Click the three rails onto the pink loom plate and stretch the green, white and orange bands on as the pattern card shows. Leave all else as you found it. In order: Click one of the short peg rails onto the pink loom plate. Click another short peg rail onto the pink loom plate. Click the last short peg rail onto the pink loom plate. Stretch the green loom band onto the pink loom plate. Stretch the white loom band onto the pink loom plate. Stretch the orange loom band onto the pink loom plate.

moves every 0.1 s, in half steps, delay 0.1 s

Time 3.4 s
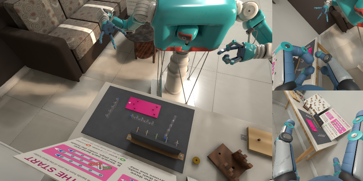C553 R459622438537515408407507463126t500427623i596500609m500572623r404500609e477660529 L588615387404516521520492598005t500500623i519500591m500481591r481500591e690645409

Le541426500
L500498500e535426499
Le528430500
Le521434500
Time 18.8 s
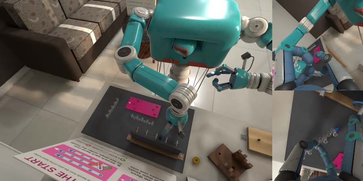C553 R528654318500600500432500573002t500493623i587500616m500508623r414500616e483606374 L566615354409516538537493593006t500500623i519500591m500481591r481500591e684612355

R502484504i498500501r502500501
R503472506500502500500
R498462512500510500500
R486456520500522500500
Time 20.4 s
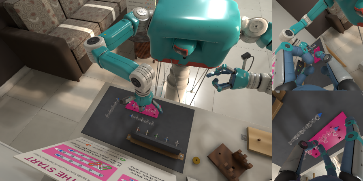C553 R497649338500600500538500593002t500493623i581500619m500508624r419500619e449603390 L566615354409516538537493593006t500500623i519500591m500481591r481500591e684612355

hold
hold
hold
R501502503504500498500i501500499r499500499
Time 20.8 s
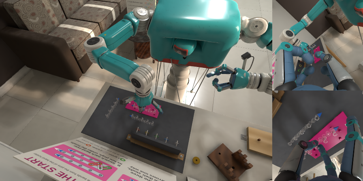C553 R497649338500600500538500593002t500493623i583500618m500508623r417500618e449604390 L566615354409516538537493593006t500500623i519500591m500481591r481500591e684612355

R501508505506500497500
hold
R501500503
hold
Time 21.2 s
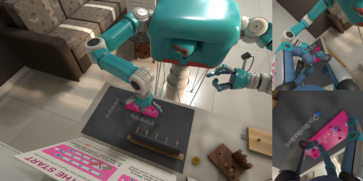C553 R497651339502600503538496592002t500493623i584500617m500508623r416500617e449605390 L566615353409516538537493593006t500500623i519500591m500481591r481500591e684612355

hold
hold
R499498502
R499502502
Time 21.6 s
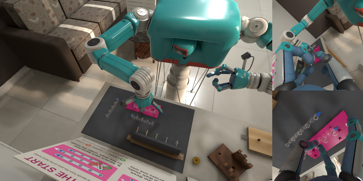C553 R497651339502600503538496593002t500493623i584500617m500508623r416500617e449605390 L566615354409516538537493593006t500500623i519500591m500481591r481500591e684612355

R499506502
R502508501
R502506501
R500506500
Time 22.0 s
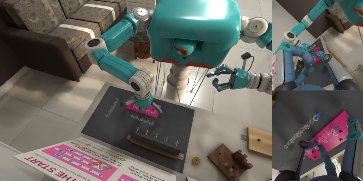C553 R497653338502600503538496593002t500493623i584500617m500508623r416500617e449605390 L566615354409516538537493593006t500500623i519500591m500481591r481500591e684612355

R499508502
R501508503
R501508503m500493496
R502510501t500505497i499500501m500492495r501500501
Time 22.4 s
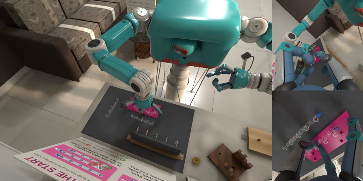C553 R496654338501600503538497593001t500493623i584500617m500508623r416500617e449606390 L566615354409516538537493593006t500500623i519500591m500481591r481500591e684612355

R502512501t500506497i497500502m500491495r502500502
R502516501t500506497i495500503m500490495r504500502
R502518501t500507496i494500503m500489494r506500503
R502520501t500508495m500488493
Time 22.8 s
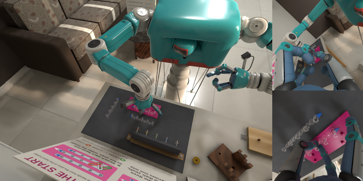C553 R496655338501600503538497593000t500494622i581500619m500507622r419500619e449607390 L566614354409516538537493593006t500500623i519500591m500481591r481500591e684612355

R502522501t500508496i496500502r504500502
R500498500
Ri498500501
hold
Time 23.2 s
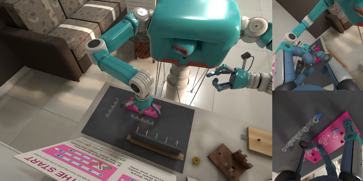C553 R496655338501600503538496593000t500495622i577500621m500507621r423500621e449607390 L566615354409516538537492593006t500500623i519500591m500481591r481500591e684612355

Rm500489494r501500501
hold
hold
R500498500
Rr501500500
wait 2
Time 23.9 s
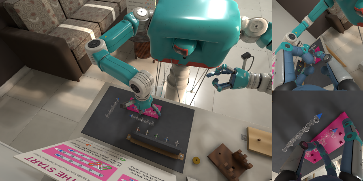C553 R496655338501600503538496592000t500496621i576500622m500506622r425500622e449607390 L566615354409516538537493593006t500500623i519500591m500481591r481500591e684612355

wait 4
Rr499500500
Rt500501498i506500497m500494496r493500497
Rt500494501i514500492m500503500r486500492
Rt500490502m500508502r485500490
Rt500490502i511500493m500510502r486500490
R501496503i510500492
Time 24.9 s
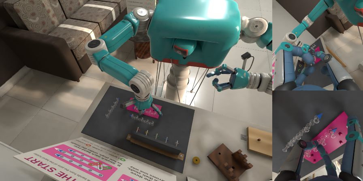C553 R496655338501600503538496592003t500491622i586500616m500508621r414500616e449607390 L566615354409516538537493593006t500500623i519500591m500481591r481500591e684612355

Rm500503500
Rm500501500r497500497
R500494500i502500498
R502482501t500501500
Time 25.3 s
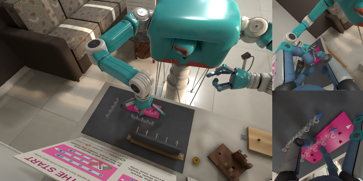C553 R496655338501600503538496593016t500485623i595500609m500515623r405500610e449607390 L566615354409516538537493593006t500500623i519500591m500481591r481500591e684612355

R502468501r499500500
R500458493r500500501
R495456476497502501500r500500501
R493468452496504502500
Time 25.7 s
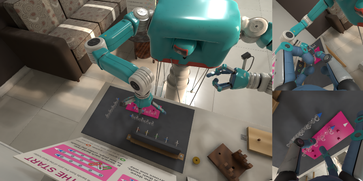C553 R496649337502600503538497592016t500486623i596500608m500515623r403500608e449604389 L566615354409516538537493593006t500500623i519500591m500481591r481500591e684612355

R490486441496504502500
R494508458r499500499
R497518482497502501500
R500512496
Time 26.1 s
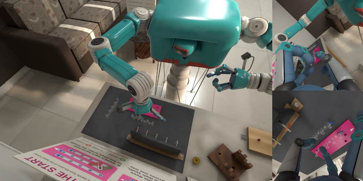C553 R494646327500600501540499592015t500486623i596500608m500515623r405500610e455602385 L566615353409516538537493593006t500500623i519500591m500481591r481500591e684612355

hold
hold
hold
hold
R498506503
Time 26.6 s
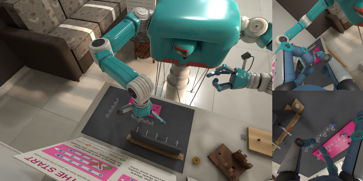C553 R494648326500600500541500591015t500486623i596500608m500515623r405500610e455603385 L566615354409516538537493593006t500500623i519500591m500481591r481500591e684612355

R497514505500502500500
R497518505
R499518502
R500516500
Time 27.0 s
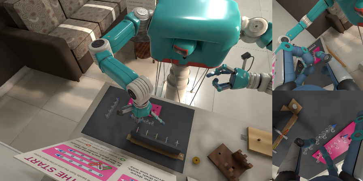C553 R494651327500600500542500591015t500486623i596500608m500515623r405500610e454604386 L566615354409516538537493593006t500500623i519500591m500481591r481500591e684612355

R502512501
hold
R501500503
hold
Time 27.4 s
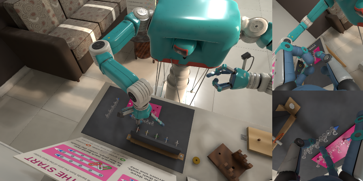C553 R494654327500600500542500591015t500486623i596500608m500515623r405500610e454606386 L566615354409516538537493593006t500500623i519500591m500481591r481500591e684612355

hold
Rt500504500m500497500r499500499
Rt500505500m500496500
Rt500505500m500496500
Rt500505500m500496500
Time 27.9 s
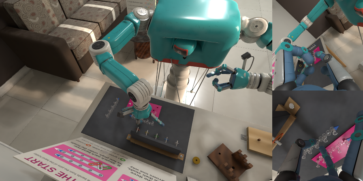C553 R494654327500600500542500591011t500489623i596500608m500513623r405500610e454606386 L566615354409516538537493593006t500500623i519500591m500481591r481500591e684612355

Rt500505500m500496500
Rt500505500m500495500
Rt500501499m500498499
Rt500504497i498500502m500493496r499500499
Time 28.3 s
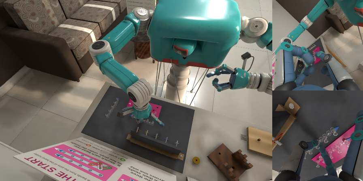C553 R494654327500600500542500591004t500493624i596500608m500510624r405500610e454606386 L566615354409516538537493593006t500500623i519500591m500481591r481500591e684612355

Rt500508494i496500503m500488492r502500502
Rt500509494i495500504m500487492r505500504
Rt500507496i495500504m500490495r507500505
Rt500504498i495500504m500494497
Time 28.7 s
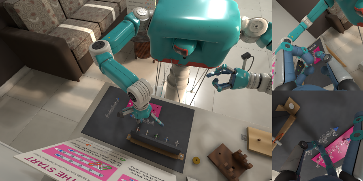C553 R494654327500600500542500591001t500494622i593500611m500508622r407500612e454606386 L566615354409516538537493593006t500500623i519500591m500481591r481500591e684612355

Rt500503499i495500504m500496498r504500503
Ri495500504r504500502
Ri495500503r503500502
Rr501500501
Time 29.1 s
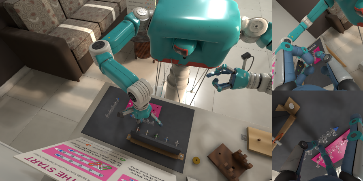C553 R494654327500600500542500591002t500493623i588500615m500509623r414500616e454606386 L566615354409516538537493593006t500500623i519500591m500481591r481500591e684612355

R501494503r501500500
R499484502
R501470503r499500499
R504460514r499500500
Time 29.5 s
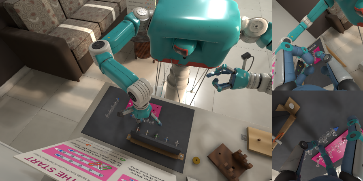C553 R494653327500600500542500591002t500493623i584500617m500509623r417500618e454605386 L566615354409516538537493593006t500500623i519500591m500481591r481500591e684612355

R511456529
R519458555499496502500
R525464577r499500499
R527482582500496500500
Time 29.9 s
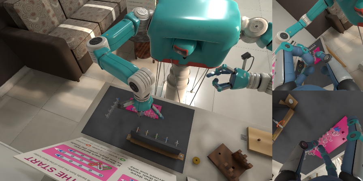C553 R496645333500600500541500591002t500493623i584500617m500509623r415500617e452601387 L566615353409516538537493593006t500500623i519500591m500481591r481500591e684612355

R524500571t500505497m500494497
R516514544500498500500t500504498i499500501m500495498r501500501
R509520521r502500501
R503514506r502500501
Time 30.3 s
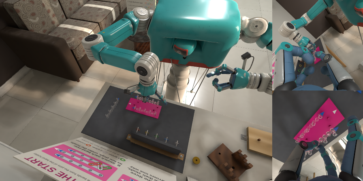C553 R501644347500600499539501592002t500494623i584500617m500509623r414500616e447601391 L566615354409516538537493593006t500500623i519500591m500481591r481500591e684612355

R501504503i501500500m500494497r499500499
Rr500500499
hold
Ri501500499r501500501
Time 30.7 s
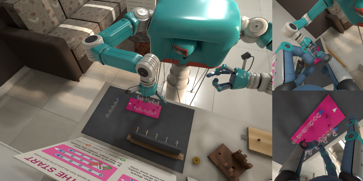C553 R502647348500600500538500592002t500494623i584500618m500509623r415500617e447602392 L566615354409516538537493593006t500500623i519500591m500481591r481500591e684612355

hold
hold
R500506500500498500500i499500500
R498514499500496500500
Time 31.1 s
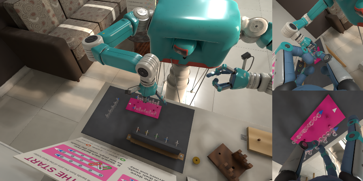C553 R502647348500600500538500592002t500494623i585500617m500509623r416500618e447602392 L566615354409516538537493593006t500500623i519500591m500481591r481500591e684612355

R498516499
R500512500
R501506503
hold
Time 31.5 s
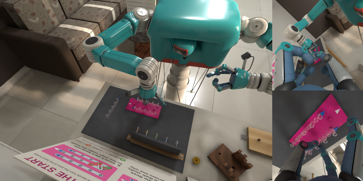C553 R501650347500600500537500593002t500494623i584500617m500509623r416500618e446604392 L566615354409516538537493593006t500500623i519500591m500481591r481500591e684612355

R499498502
hold
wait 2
R502500501
R502502501
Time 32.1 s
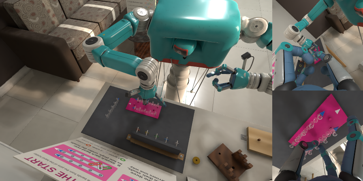C553 R501651347500600500537500593002t500494623i584500617m500509623r416500618e446604392 L566615354409516538537493593006t500500623i519500591m500481591r481500591e684612355

R499506502
R499508502
R501508503
R502506501
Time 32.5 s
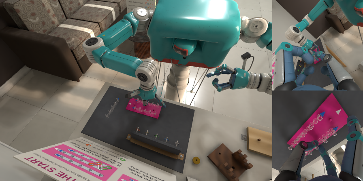C553 R501653347500600500537500593002t500494623i584500617m500509623r416500618e446605392 L566615354409516538537493593006t500500623i519500591m500481591r481500591e684612355

R502506501
R501506503
R501508503r499500499
R499512502t500505497i499500501m500493496r500500499
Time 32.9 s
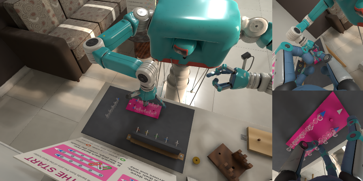C553 R501654348500600500537500593001t500494623i584500617m500508622r416500618e446606392 L566615354409516538537493593006t500500623i519500591m500481591r481500591e684612355

R500512500t500506496i497500502m500492496r501500501
R500514500t500507496i496500503m500492496r505500503
R502518501i494500503m500490495r506500503
R502520501t500508496m500489495r503500502
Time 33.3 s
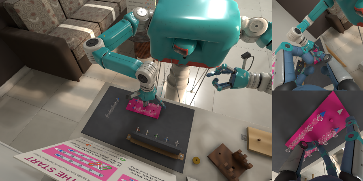C553 R501655348500600500537501593000t500494622i581500619m500508621r418500619e446607392 L566614354409516538537493593006t500500623i519500591m500481591r481500591e684612355

R500498500m500489495r503500501
Ri498500501r503500501
Rm500489494r502500501
Rr502500501
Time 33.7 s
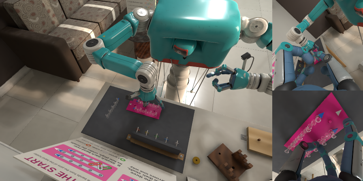C553 R501655347500600500537500593000t500496622i577500621m500506621r423500621e446607392 L566615353409516538537492593006t500500623i519500591m500481591r481500591e684612355

hold
hold
hold
R500498500
hold
hold
Ri499500500r501500500
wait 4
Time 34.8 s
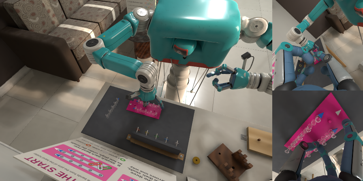C553 R501655347500600500537500593000t500496622i575500622m500506621r425500622e446607392 L566615354409516538537493593006t500500623i519500591m500481591r481500591e684612355

Rt500505497i502500499m500491495r498500499
Rt500499499i508500496m500497498r491500496
Rt500492501i516500491m500505501r487500493
Rt500489502i515500491m500508502r485500491
Rt500490502i511500492m500509502r489500492
Rt500495501i508500494r490500492
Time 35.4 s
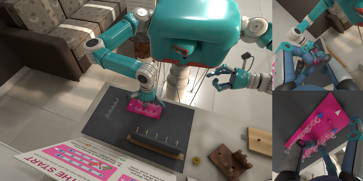C553 R501655347500600500537500593010t500488623i589500614m500511622r411500615e446607392 L566615354409516538537493593006t500500623i519500591m500481591r481500591e684612355

R501496503m500503500
Rm500501500
R501490503i501500499
R501476503
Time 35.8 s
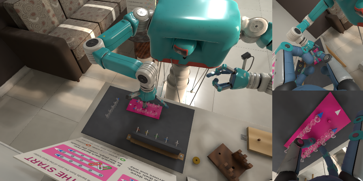C553 R501655347500600500537500593017t500485623i596500609m500515623r404500609e446607392 L566615354409516538537493593006t500500623i519500591m500481591r481500591e684612355

R497462501500496500500
R490450501500486500500
R475446500500470500500
R449448496500448500500
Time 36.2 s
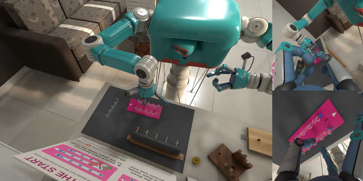C553 R500646347500600500530500595017t500485623i596500609m500515623r404500608e446603392 L566615354409516538537493593006t500500623i519500591m500481591r481500591e684612355

R427458495500432500500
R421470494501424498500
R422482495500420500500
R423488493500418500500
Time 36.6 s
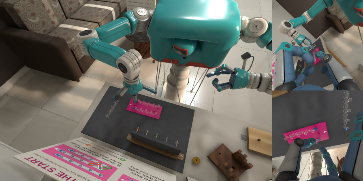C553 R484639346500600500480500598017t500485623i596500609m500515623r404500608e440599398 L566615354409516538537493593006t500500623i519500591m500481591r481500591e684612355

R423496493500420500500
R421506494500420500500
R423516493500422500500
R431530493500434500500
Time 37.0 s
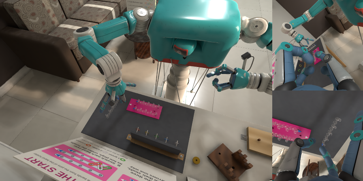C553 R467639345500600500429500570017t500485623i596500609m500515623r404500608e434599405 L566615354409516538537493593006t500500623i519500591m500481591r481500591e684612355

R447538495500450500500
R472538500500470500500
R493524500500486500500
hold
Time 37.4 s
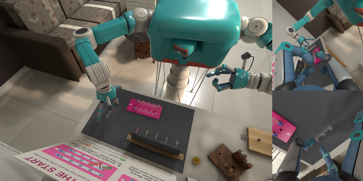C553 R458647344500600501410500544017t500485623i596500609m500515623r404500608e432603409 L566615354409516538537493593006t500500623i519500591m500481591r481500591e684612355

R502500501
hold
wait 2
R501506505497502501500
R500514507497504501500
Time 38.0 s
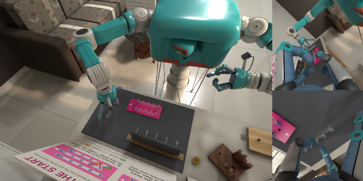C553 R458648344500600501410500543017t500485623i596500609m500515623r404500608e432604409 L566615354409516538537493593006t500500623i519500591m500481591r481500591e684612355

R500518507
R501516503500502500500
R502516501
R502514501
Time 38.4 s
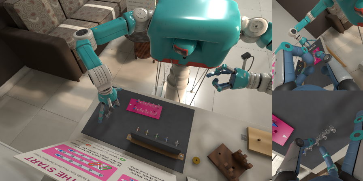C553 R458652345500600500411500545017t500485623i596500609m500515623r404500608e431605410 L566615354409516538537493593006t500500623i519500591m500481591r481500591e684612355

hold
hold
hold
Rt500506500m500496500
hold
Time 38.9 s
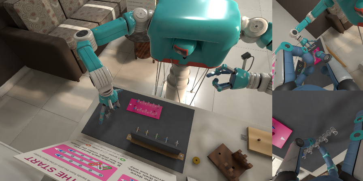C553 R458654344500600500411500545017t500485623i596500609m500515623r404500608e431606410 L566615354409516538537493593006t500500623i519500591m500481591r481500591e684612355

Rt500506500m500495500
Rt500506500m500495500
Rt500506500m500495500
Rt500506500m500495500
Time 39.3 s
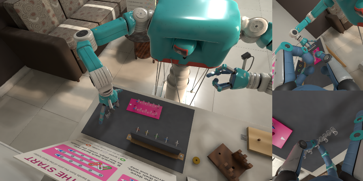C553 R458654344500600500411500545005t500492624i596500609m500511623r404500608e431606410 L566615354409516538537493593006t500500623i519500591m500481591r481500591e684612355

Rt500503498m500496498
Rt500506496i497500502m500490494r503500503
Rt500509493i495500504m500485490r505500504
Ri495500504m500486491
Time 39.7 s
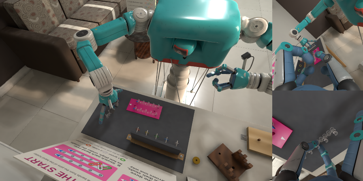C553 R458654344500600500411500545002t500494624i595500609m500509624r404500609e431606410 L566615354409516538537493593006t500500623i519500591m500481591r481500591e684612355

Rt500510494i495500504m500486492r505500504
Ri495500504m500487493r505500504
Ri494500504r505500504
Ri494500504r506500504
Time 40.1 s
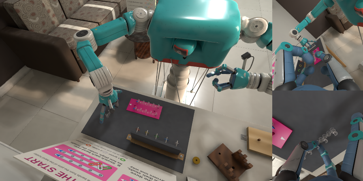C553 R458654344500600500411500545001t500494623i589500614m500508623r410500613e431606410 L566615354409516538537493593006t500500623i519500591m500481591r481500591e684612355

Ri494500504r506500504
Ri494500503m500486492r506500504
R499492502i494500503r506500503
R499480502i494500503r504500502
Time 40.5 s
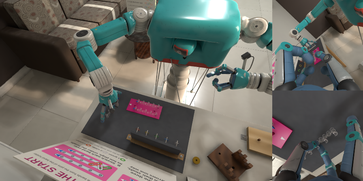C553 R458654344500600500411500545001t500494623i583500618m500509623r416500618e431606410 L566615354409516538537493593006t500500623i519500591m500481591r481500591e684612355

R503466502500494500500
R512458502500482500500i496500502r503500501
R527456501500464500500
R544458500500448500500
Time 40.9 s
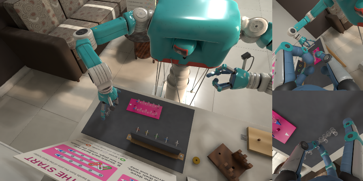C553 R459648345500600500408500540001t500494623i577500621m500509623r421500620e431604410 L566615354409516538537493593006t500500623i519500591m500481591r481500591e684612355

R555462501500436500500r502500501
R557472500500430500500
R557480500500428500500
R557484500500430500500
